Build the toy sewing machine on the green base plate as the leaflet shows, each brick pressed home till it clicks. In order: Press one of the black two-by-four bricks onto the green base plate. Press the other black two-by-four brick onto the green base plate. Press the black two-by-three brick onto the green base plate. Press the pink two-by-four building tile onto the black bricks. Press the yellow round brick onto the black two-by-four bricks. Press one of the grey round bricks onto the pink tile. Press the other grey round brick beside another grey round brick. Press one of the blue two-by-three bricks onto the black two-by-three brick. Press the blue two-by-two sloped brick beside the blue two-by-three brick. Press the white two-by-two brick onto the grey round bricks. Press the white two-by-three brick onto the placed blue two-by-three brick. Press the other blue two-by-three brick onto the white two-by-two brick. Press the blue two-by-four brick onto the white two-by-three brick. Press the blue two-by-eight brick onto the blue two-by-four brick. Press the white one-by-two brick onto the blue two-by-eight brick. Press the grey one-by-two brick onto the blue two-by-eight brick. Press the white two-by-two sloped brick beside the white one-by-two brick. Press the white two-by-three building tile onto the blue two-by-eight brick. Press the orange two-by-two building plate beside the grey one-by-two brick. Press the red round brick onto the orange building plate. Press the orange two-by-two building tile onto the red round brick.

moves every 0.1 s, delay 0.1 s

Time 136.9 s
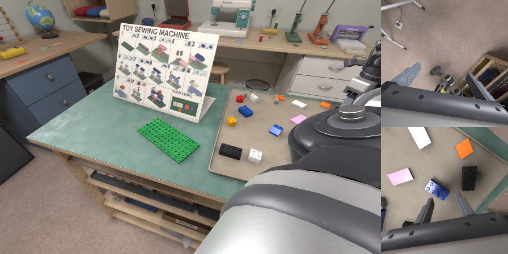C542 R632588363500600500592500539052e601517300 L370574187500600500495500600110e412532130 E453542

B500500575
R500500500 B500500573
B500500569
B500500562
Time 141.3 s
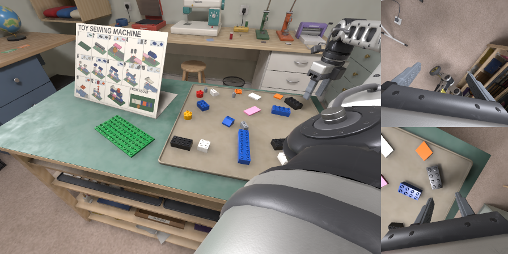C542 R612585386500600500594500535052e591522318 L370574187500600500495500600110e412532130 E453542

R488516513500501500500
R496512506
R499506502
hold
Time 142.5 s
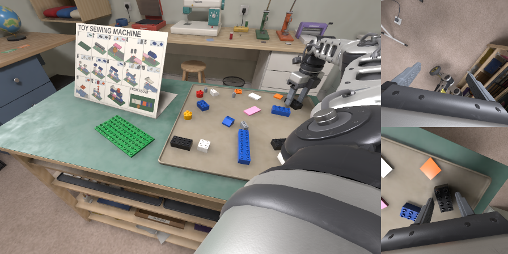C542 R605598393500600499595501532052e584531326 L370574187500600500495500600110e412532130 E453542

hold
hold
hold
R500499500500500500460
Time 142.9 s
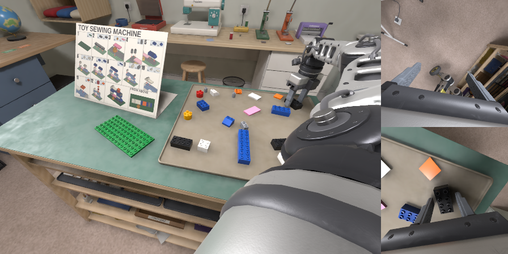C542 R605599393500600500595500532052e583531326 L370574187500600500495500600110e412532130 E453542

R500499500500500500460
R500500500500500500465
hold
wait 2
R499487499
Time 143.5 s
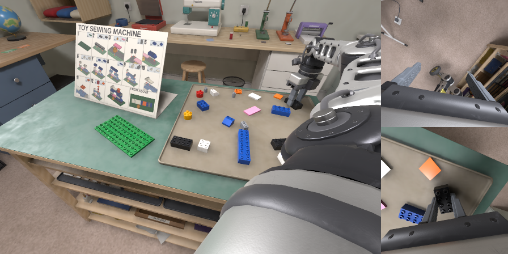C542 R605599393500600500595500532031e584531326 L370574187500600500495500600110e412532130 E453542

R495475496
R487471489
R477475481500499500500e522472472
R469482473500497500500e522472469
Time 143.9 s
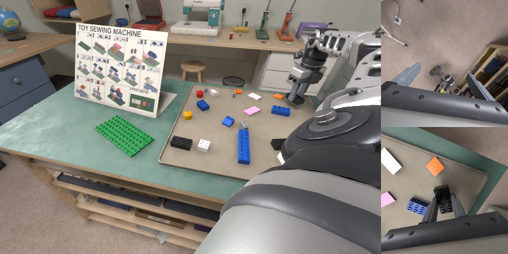C542 R603591391500600500595500532031e588525321 L370574187500600500495500600110e412532130 E453542

R462490468500496501500
R458496465499495501500
R456499465499495501500
R455500466499495501500
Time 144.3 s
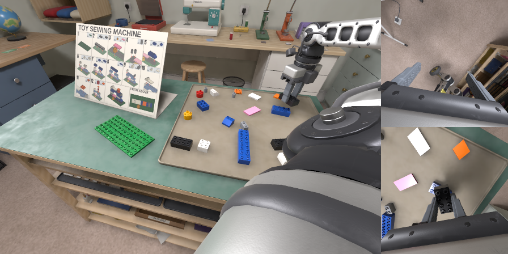C542 R588585379500600500593500537031e595514309 L370574187500600500495500600110e412532130 E453542

R454500468500495501500
R453500470500495500500
R452501472500495500500e500497497
R452501474499495500500e499502503
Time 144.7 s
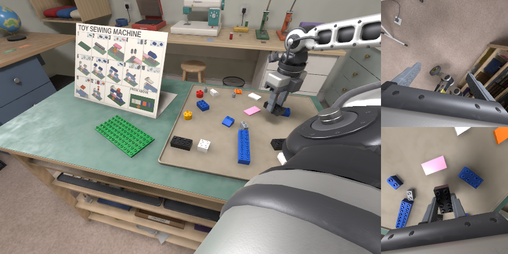C542 R568585365500600500590499543031e597507303 L370574187500600500495500600110e412532130 E453542

R450501476499495501500
R449501478500495501500
R449501480500495501500
R448500483500495500500
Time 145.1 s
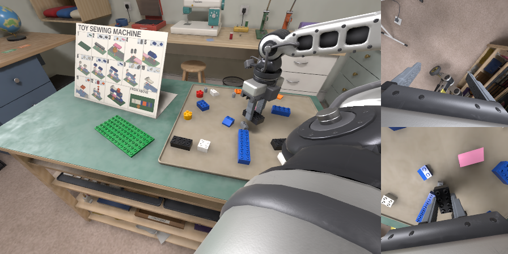C542 R547586355500600500587500550031e595509306 L370574187500600500495500600110e412532130 E453542

R447501485499495500500
R447501487499495500500
R447501490500495501500
R446501492500495501500
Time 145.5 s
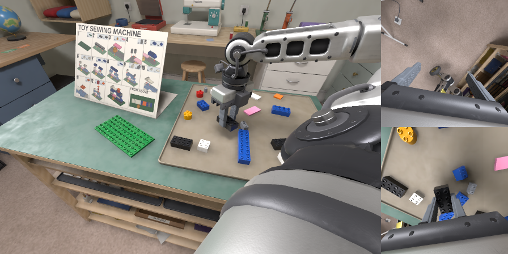C542 R525586348501600500583500556031e589519319 L370574187500600500495500600110e412532130 E453542

R445501494500495500500
R445501497500495500500e447552531
R445502499500495500500
R445501502501495500500
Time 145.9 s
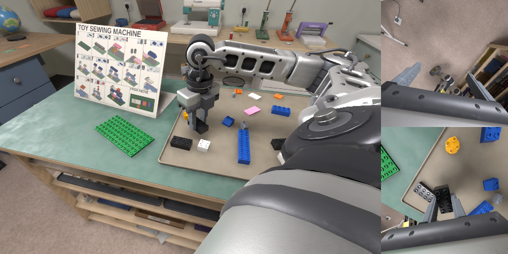C542 R501586346500600499578500562031e572542333 L370574187500600500495500600110e412532130 E453542

R445502503500495500500e444515516
R445502506500495501500e447500513
R445501508501494501500e449493510
R446501510501494501500e449493506
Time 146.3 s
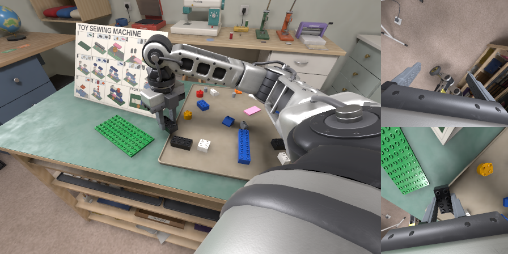C542 R478587347501600499574500568031e547550341 L370574187500600500495500600110e412532130 E453542

R446501513500495501500e448494502
R447502514500495501500e447497497
R447503516500495501500e447495493
R448504517501495501500e446492489
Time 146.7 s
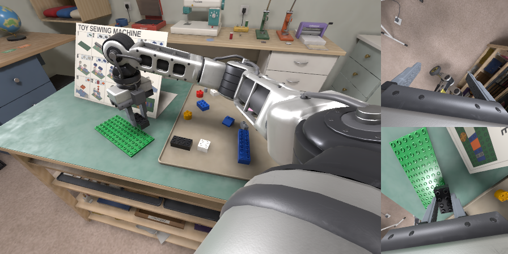C542 R455587352501600499568500573031e524547342 L370574187500600500495500600110e412532130 E453542

R449505518501495501500
R457509515501496501500
R469515511501497501500
R483516507501498501500
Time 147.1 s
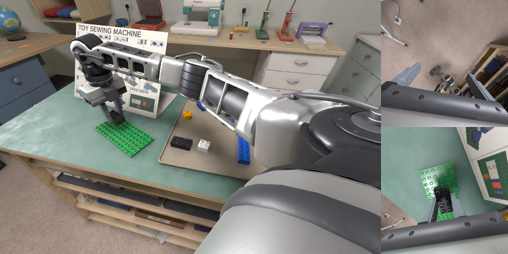C542 R434589359501600499563500578031e501544336 L370574187500600500495500600110e412532130 E453542

R494513504
R500509502
hold
R500502501
